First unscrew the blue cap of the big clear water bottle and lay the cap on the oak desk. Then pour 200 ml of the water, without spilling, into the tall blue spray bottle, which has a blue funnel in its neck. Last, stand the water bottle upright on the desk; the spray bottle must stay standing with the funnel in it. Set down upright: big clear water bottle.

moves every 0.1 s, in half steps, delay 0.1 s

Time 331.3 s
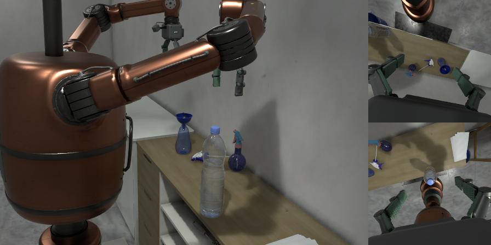C518 R537574560500600500542500409138e529527475 L484570653500600500458500591138e401522671

hold
R498500499500504500500 L499502497498498499500
R498500499500508500460 L503506492497496498500
R498500499500522500460 L507516485490490496500
R498500499500536500460 L511528474484484495500
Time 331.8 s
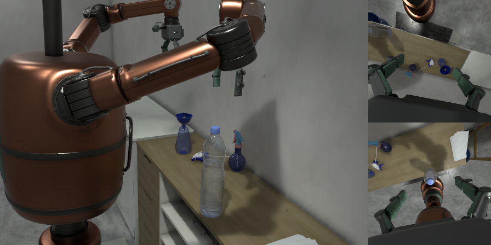C518 R536574560500600500539500408136e529527475 L484570652501600499457502590138e401522671

R497500498500556500460 L515540465476474492500
R496502500500572500460 L520550453470468491500
R494502499500588500460 L522560445464462490500
R494502499500600500460 L526568439457458490500
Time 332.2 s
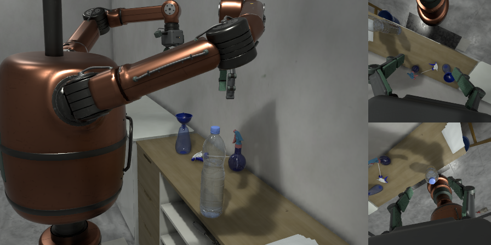C518 R536574560500600500507500400103e529526475 L487577646506599486444515582138e399525673

R494502499500606500461e491480495 L530574432452454489500
R494502499500606500500 L531580427449452492500
R493504496500606500500 L532580426445452494500
R493506496500608500500 L531580427446454497500e477544514
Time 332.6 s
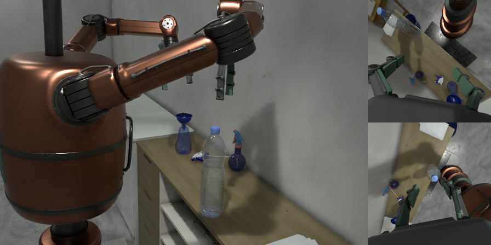C518 R535575560500600500448500414067e528523474 L492590634517591463427537557138e396532676

R492508497500610500500 L531578427443456500500
R492508497500612500500 L531580427441458504500
R492508497500614500500e490480494 L532580426437460506500
R492508497500614500500e488476493 L530580429439464507500
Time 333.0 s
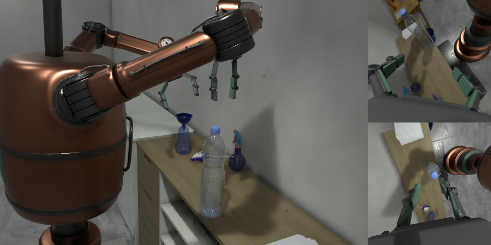C518 R534576559500600500407500463060e527521473 L497603622529576441416549522138e393540678

R492510497500614500500 L530576432440466510500
R494510499500612500500 L529576431442470511500
R495512497500612500500 L531578430438472513500
R495514497500612500500 L531580427434474516500
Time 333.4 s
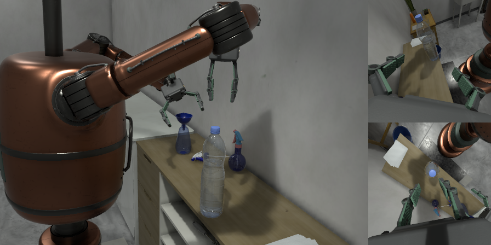C518 R532578559500600500404500528060e525517473 L502616610537554425412545489138e396553680

R494514499500614500500 L531582427433476517500e526642495
R492516497500614500500 L530580429435480518500e527644486
R492516497500614500500 L528574432440484517500
R492516497500612500500e486478496 L526568439443488516500
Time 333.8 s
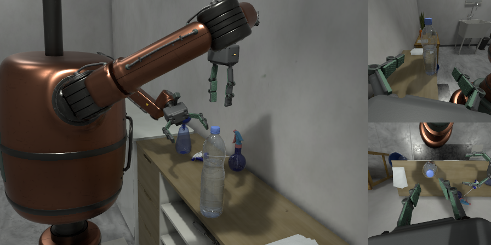C518 R531580558500600500442500581060e524515472 L508630598543527414411526463138e400575680

R494516499500610500500e487478499 L524558446449490513500
R492516497500606500500e487478499 L518550455457492513500
R492518497500606500500e488480500 L514536466468494511500
R493520496500608500500 L510526476479496508500
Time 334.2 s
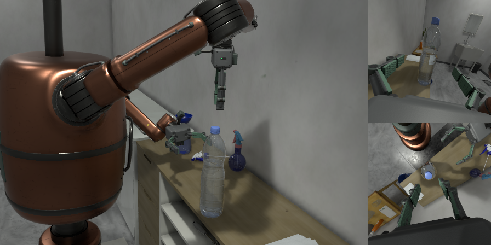C518 R530583558500600500502500600060e522511472 L512640590546506412411506454138e405596675

R494520499500608500500 L507514485488498504500
R494520499500604500500
R494516499500592500500
R495514497500578500500
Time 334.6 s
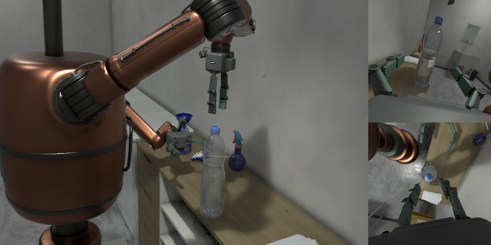C518 R529587558500600500560500580060e520508472 L513642587547500412412500453138e406603672

R497510498500558500500
R498508499500540500500
R498504499500522500500
R498502499500510500500
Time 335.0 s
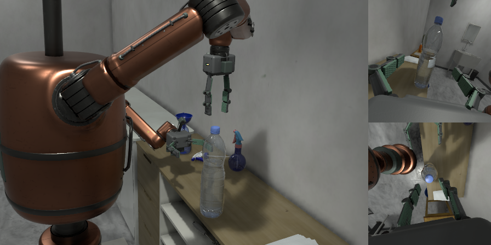C518 R529588558500600500583500555060e519507472 L513642587547500412412500453138e406603672

hold
hold
R500500500 L501500498
R500506500 L504506493
R500514500 L508514484
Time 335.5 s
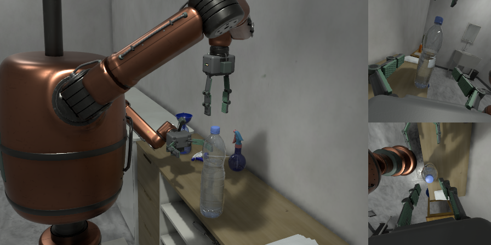C518 R528589558500600500585500553060e519507472 L513642587547500412412500453138e406603672

R500526500 L514528469
R499534502500500500492 L523538455
R497542501 L531550439
R497544501 L537554429498500499478e549556455
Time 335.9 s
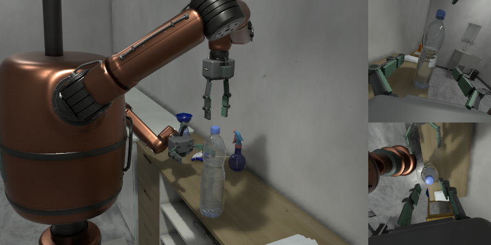C518 R528593558500600500585500553055e520508473 L515647582547500412412500453138e409607669

R498544499 L539550425
R500542500e506510509 L538540427
R500538500 L536528431
R500532500 L535520432
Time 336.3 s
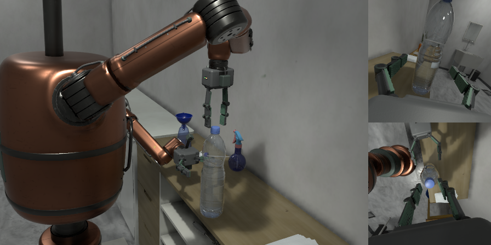C518 R528600558500600500585500553052e521510474 L522655569547499412412500453122e417617662

R498522499 L532512440
R500514500 L528508447
L523506460
R500504500 L513504471
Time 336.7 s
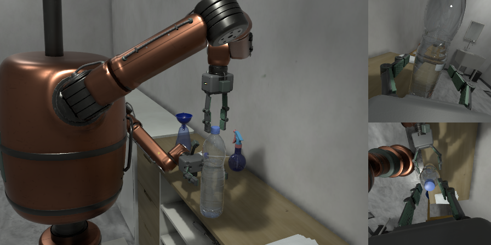C518 R528604558500600500585500553052e522512475 L527657559547499412412500453116e423622655

hold
L503502495
L501500498
L501500498500500500460
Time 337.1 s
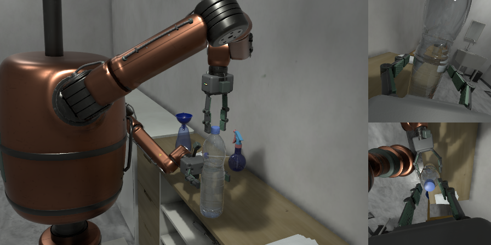C518 R528605558500600500585500553052e522512475 L529658557547499412412500453116e425624653

L498498499500500500460
L498500499500500500460
L500500500500500500465
L500500500
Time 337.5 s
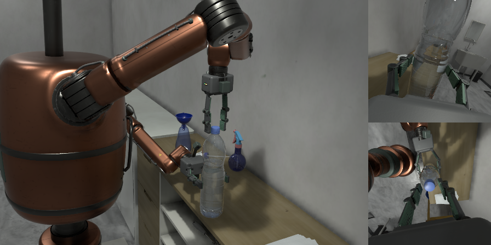C518 R528605558500600500585500553052e522512475 L529658556547499412412500453096e425624652

hold
hold
hold
hold
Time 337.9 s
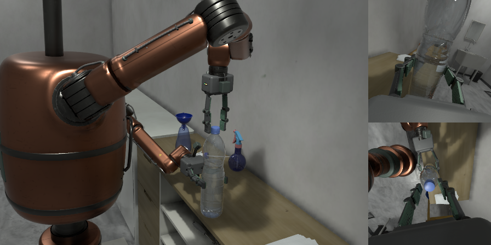C518 R528605558500600500585500553052e522512475 L529658557547499412412500453080e425624652

hold
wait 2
R498498499
R497498498500500500468
hold
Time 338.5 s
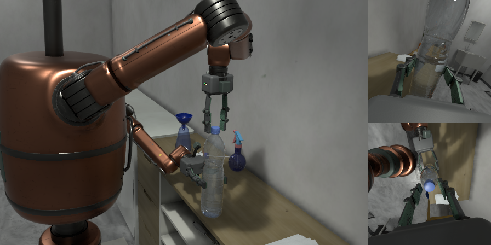C518 R528605558500600500585500553052e522512475 L529658557547499412412500453077e425624652

R498498499
hold
hold
hold
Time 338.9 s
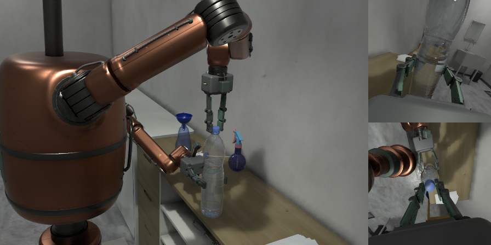C518 R528604558500600500585500553032e522512475 L529658557547499412412500453077e425624652

hold
hold
hold
hold
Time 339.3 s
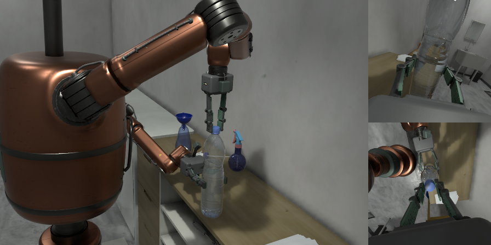C518 R528604558500600500585500553031e522512475 L529658557547499412412500453077e425624652

R500500500500498500500
R500500500500486500500
R500498500500472500500
R498498499500452500500
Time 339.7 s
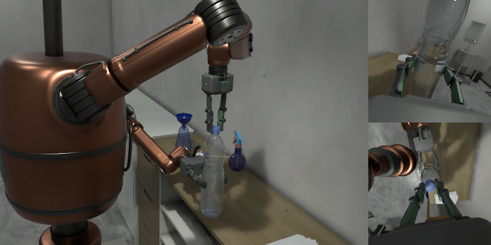C518 R528604558500600500584500555031e522512475 L529658557548499412412500452077e425624652

R498498499500430500500
R500496500500404500500
R500496500500382500500
R500494500500368500500e512524491
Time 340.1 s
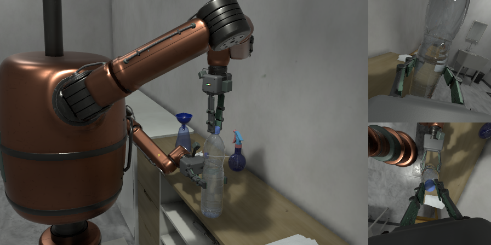C518 R528604558500600500555500583031e523514474 L529658557549499413413500451077e424625652

R500494500502364501500
R500494500500364500500
R500494500500366500500
R500494500501366498500e510522495
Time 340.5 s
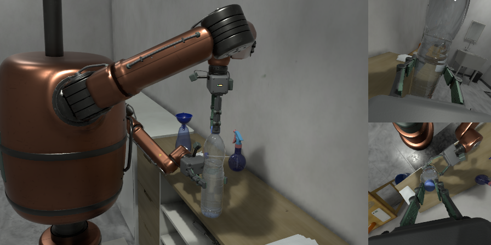C518 R528604557500600499479501598031e526519473 L529658557547499412412499453077e425624652

R500494500502366501500
R499494502502364501500
R499494502502364501500
R499494502502364501500e508520495 L499500497503500499500
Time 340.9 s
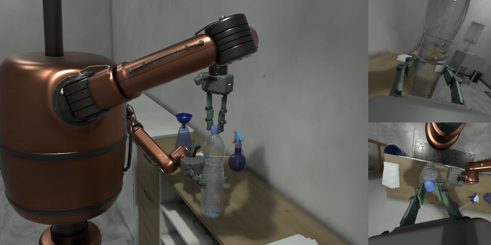C518 R528604557500600499416500554031e528524472 L529658557547499412412499453077e425624652

R499494502502366501500
R497494501502366501500
R497494501502366501500
R499494502502364501500e508520495
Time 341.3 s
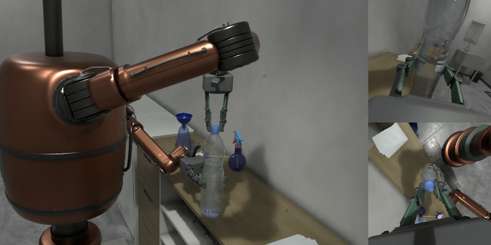C518 R528604557500600499402500479031e530528472 L529658557547499412412500453077e425624653

R497494501502364501500
R497494501502364501500
R497494501502364501500
R497494501500364500500e506518499
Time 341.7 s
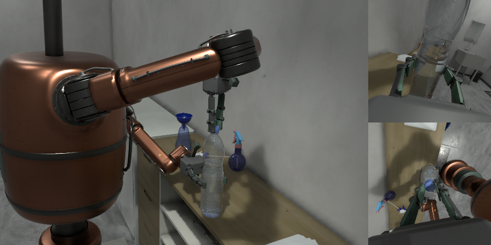C518 R528604557500600500447500415031e531531471 L528658556547499412412500453076e425624652

R497494501500366500500
R497494501500366500500
R497494501499366502500e504514500
R498494499499364502500
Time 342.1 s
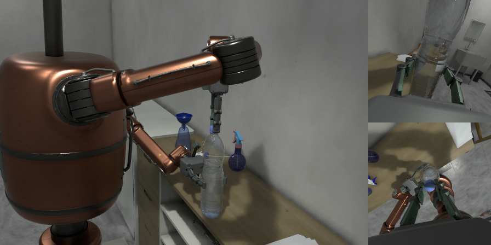C518 R528604558500600500523500403031e532535471 L528658556547500412412501453076e425624653

R498494499500372500500
R498494499500408500500
hold
R499494502500484500500
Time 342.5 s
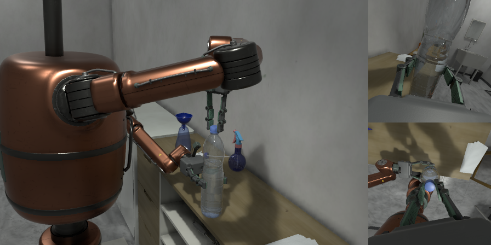C518 R528604557500600500578500438031e533538471 L529658556547500412412501453076e425624653

hold
hold
R498496499500500500513
R498498499500506500500
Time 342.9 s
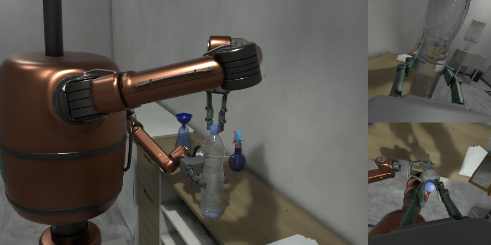C518 R528604558500600500580500441031e533538471 L529658556547500412412500453076e425624653

R498500499500538500500
R498504499500574500500
R500504500500600500500e496484500
R500500500502610501500
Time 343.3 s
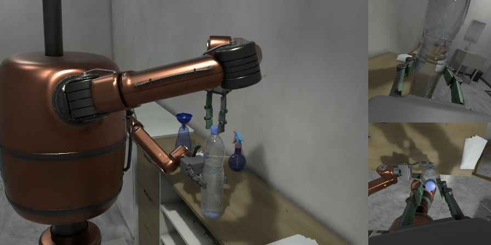C518 R528604558500600500563500422044e533538471 L529658556547500412412500453076e425623653

R500500500502612501500
R500500500500614500500
R500500500500614500500e494482501
R500500500500614500500
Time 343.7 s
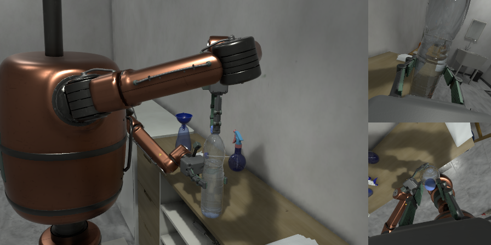C518 R528604558500600500502500400044e532535471 L529658556547500412412500453076e425623653

R500498500500612500500
R501500498500606500500
R500498500500576500500
hold
